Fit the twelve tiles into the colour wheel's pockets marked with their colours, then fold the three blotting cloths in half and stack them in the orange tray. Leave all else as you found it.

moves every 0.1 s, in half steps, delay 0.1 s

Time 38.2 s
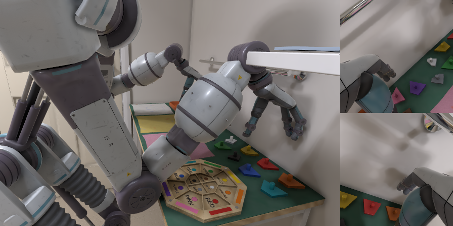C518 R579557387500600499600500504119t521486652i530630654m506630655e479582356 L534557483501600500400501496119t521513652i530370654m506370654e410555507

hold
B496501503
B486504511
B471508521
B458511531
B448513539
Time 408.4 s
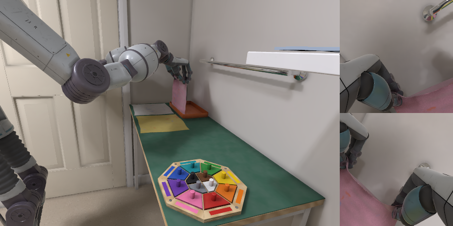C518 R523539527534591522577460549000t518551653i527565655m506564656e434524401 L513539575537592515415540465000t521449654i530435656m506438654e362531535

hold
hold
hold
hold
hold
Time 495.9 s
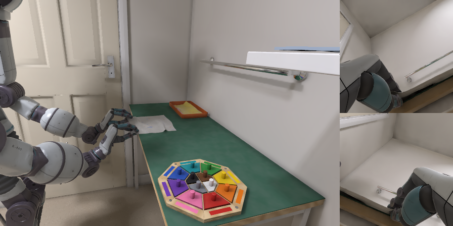C518 R459591464584506554505400503000t520548653i535557653m505563656e385549345 L445591509598505517495600499000t521451654i527434656m506443652e297556484

R508438499493494511500 L504438504499502510500
R518432501491492511500 L514430505499502512500
R522434502489490513500 L519434507497502516500
R526434504489488515500 L525434508498502520500
R529436506489488515500 L527434508498500520500
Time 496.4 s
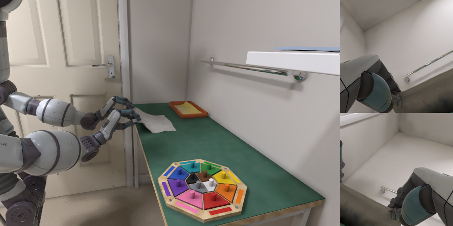C518 R462576464580518558514402512000t520548653i535557653m506564656e388543331 L448575510597516515484599497000t521451654i527434656m506443652e287554486

R531436506487488515500 L527434510496500520500
R531436506487488515500 L527436510496500520500
R531436506487486517500 L529436510498502520500
R531436506485488517500 L529436510498502520500
R533436508485490517500 L531436512498500520500
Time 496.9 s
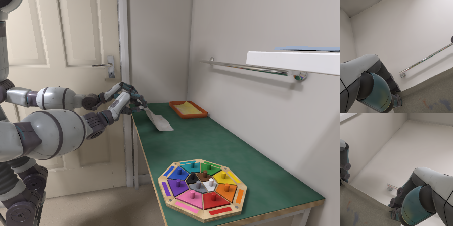C518 R469560467569536563526407525000t520549653i535557653m506564656e394535320 L455560512593535514466594495000t521451654i527434656m506443652e284553489

R533436510487492515500 L531436512496500520500
R535438511487496515500 L533438514496500522500
R535440513485500515500e552472498 L535442515498498522500
R537440517485502515500e582454500 L537442517498498522500
R539442517483504517500 L539442517496498522500
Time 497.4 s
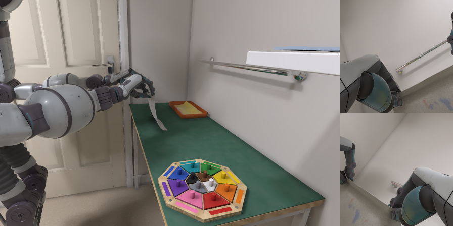C518 R477545470560553560538415538000t520549653i535557653m506564656e401530318 L463544515584552513448585492000t521451654i527434656m506443652e292554493

R539446517483504517500 L541444517496498524500
R539446517483504517500 L539444517496498524500
R535448515483504515500 L535446517498498520500
R531454514485504513500 L531452516497498518500
R523468510489504511500 L523468512497498514500
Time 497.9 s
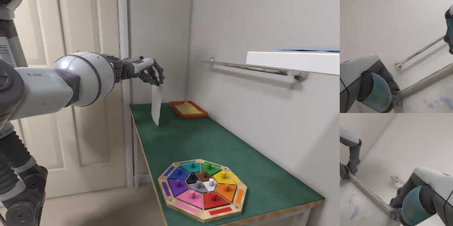C518 R487531474553569549551428547000t520549653i535557653m506564656e425516321 L473531519572569512432573488000t521451654i527434656m506443653e310555500

R514478505492502507500 L515478509499498510500
R506490502496500504500
L500494502
R500498498
hold
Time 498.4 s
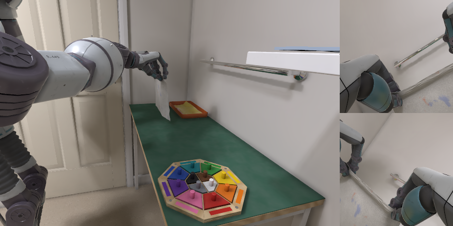C518 R490527476550575544556433550000t520549653i535558653m506564656e433511324 L476526521566574512427567486000t521451654i527433656m506443653e319554503

hold
hold
hold
hold
hold
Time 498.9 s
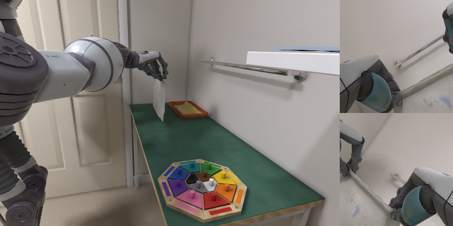C518 R490526476550575544556433550000t520549653i535558653m506564656e433511324 L476526521566574512427567486000t521451654i527433656m506443653e319554503

hold
R502500502 L502498506
R506498506498502500500e513496509 L505498510500500502500
R511496515498502502500e519494519 L509498517500498504500
R514496523496504504500 L514498527498496504500
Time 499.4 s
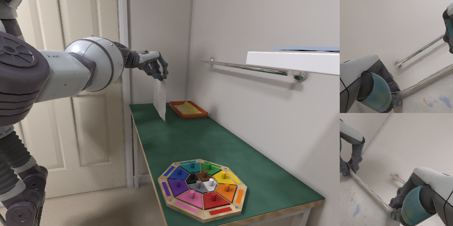C518 R491526476550575544556433550000t520549653i535558653m506564656e434511325 L477525521566574512427567486000t521451654i527433656m506443653e320554503

R519494533494504504500 L519492535498496506500
R523494538494506506500 L523494542499494510500
R528490546494506506500 L528490548499494510500
R530490548493506509500 L530492550499494510500
R530490550493506509500e535488564 L530492552499492510500e550486520
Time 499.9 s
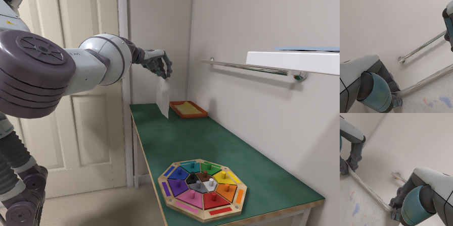C518 R496525485548579539561438550000t520549653i535558653m506564656e440511336 L482524530560578513424562482000t521451654i527433656m506443653e328552508

R530490550492506507500e533488566 L530492554499492510500e552484518
R530492550494506506500e529490566 L530492552499494510500
R530494550495506508500 L530494552497494510500
R532494550494504506500 L530496552497492508500
R534494550494504506500 L532496552499492508500
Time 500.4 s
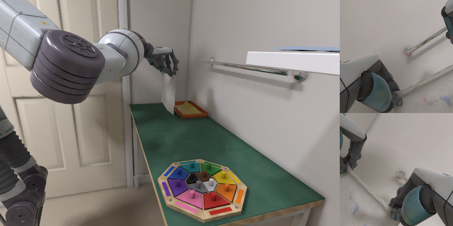C518 R503523498544584532568446549000t520549653i535558653m506564656e448509354 L490523543552584515419554477000t521451653i527433656m506443653e341548514

R534498548494504506500 L532498552499494508500
R534496548496504504500e521484559 L534496552498494506500
R534498548496504504500 L532500552498494506500
R534498548496504506500 L532500552498494506500
R534498548494502506500 L532498552498494506500
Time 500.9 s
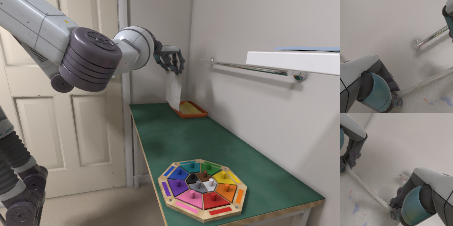C518 R511523511540587527572452549000t520550653i535558653m506564656e453506370 L498523556546588516417548471000t521451653i527433656m506443653e352542520

R534498548494502504500 L532498552498494506500
R531498544496504504500 L530498550498494506500
R527500540496504504500 L528498546498494506500
R525498532e509480541 L523498538500496506500
R520498525498502502500 L516498529500496504500
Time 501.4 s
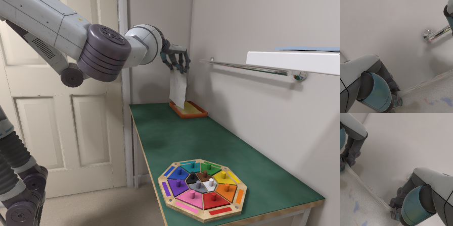C518 R519522524536590523576457549000t520550653i535558653m506564656e455502386 L506522568540590516416543466000t521451653i527433656m506443653e363536525

R513498515 L509500519
R507500508498500502500 L507500514
R504500502 L503500508
R504498500500500500500
R502500498
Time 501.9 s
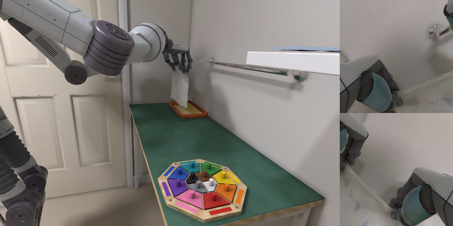C518 R522522528534591521577459549000t520550653i535558653m506564656e457499391 L509522572538591516416541465000t521451653i527433656m506443653e366533527

L498500504
hold
hold
hold
hold
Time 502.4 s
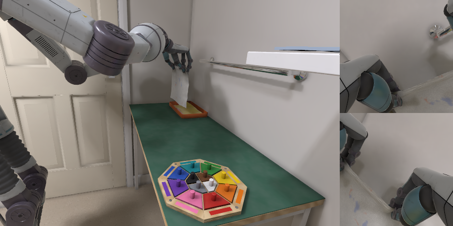C518 R522522528534591522577459549000t520550653i535558653m506564656e456499391 L509522573538591516416541465000t521451653i527433656m506443653e366533527

hold
hold
hold
hold
hold
hold
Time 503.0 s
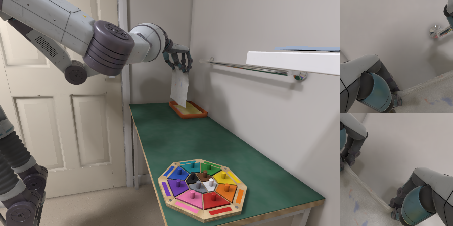C518 R522522528534591522577459549000t520550653i535558653m506564656e456499391 L509522573538591516416541465000t521451653i527433656m506443653e366533527

hold
hold
hold
R502504496 L500504502
R500506496 L500506502500498502500
R500514494 L500512500
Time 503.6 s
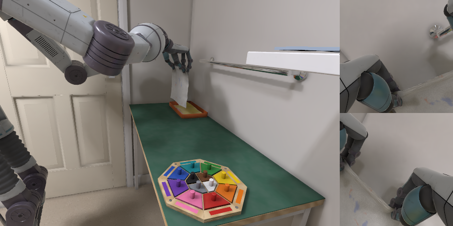C518 R522522528534591522577459549000t520550653i535558653m506564656e456499391 L509522573538591516416541465000t521451653i527433656m506443653e366533527

R500518494 L502516500
R497524492 L502524500
R497526492 L502526500
R497528492 L502528500
R499528492 L502528500
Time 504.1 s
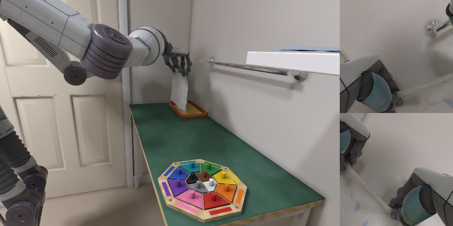C518 R521527527534591522577459549000t520550653i535558653m506564656e455502390 L510527572537591516416540464000t521451653i527433656m506443653e366534526

R502528494 L502526502
R504528496500500498500 L502528502
R506528498e496506496 L502528504
R508528497e498506496 L504528504502498498500
R512524499502500498500e496506498 L506526506502498496500
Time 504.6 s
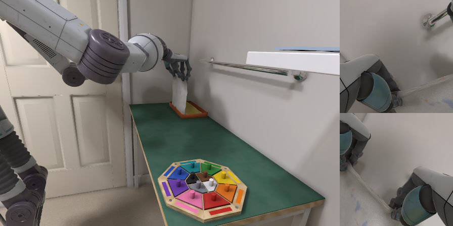C518 R521535526535591522577459549000t520550653i535558653m506564656e453505389 L511534571537591516416540464000t521451653i527433656m506443653e365535524

R512526499502500498500 L508528505
R516524501502500496500 L511522507502500496500
R518524503502500496500 L513522507
R518524503502500496500 L515524509502500496500
R518520503502500496500 L517520509504500496500e501494510
